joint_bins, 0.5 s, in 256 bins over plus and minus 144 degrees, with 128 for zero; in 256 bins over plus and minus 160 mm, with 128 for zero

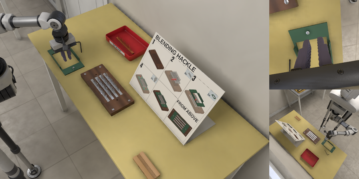R joints -89 94 77 130 78 97 48, 569 143 102, 0 0 -100, -100 0 0, 15. Torso joints 558. Base. Camera 298 -818 1008, 37 51 -78, 81 -58 0

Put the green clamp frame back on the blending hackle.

117 128 132 127 131 125 141 34 127 128 128 128
